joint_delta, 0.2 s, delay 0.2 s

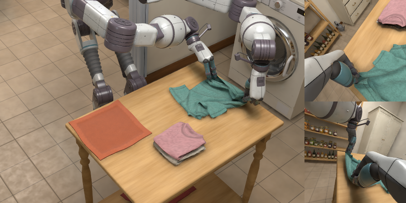R joints 133 0 -107 114 -143 99 -39, 637 260 838, 39 23 -89, 90 -30 31, 0, tips 20 52 153, 30 63 155, 4 59 153. L joints 118 42 -73 75 79 -90 17, 860 291 860, -45 10 -88, -86 21 47, 0, tips 21 -51 153, 30 -61 154, 4 -58 153. Torso joints 282. Base. Camera 1913 -742 2073, -66 36 -66, 45 89 3

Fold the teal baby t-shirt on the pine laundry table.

R500500500500499499500500t506538481i498473486m503490494 L494495512494521508346500t506462481i498526487m504511494 B500500500
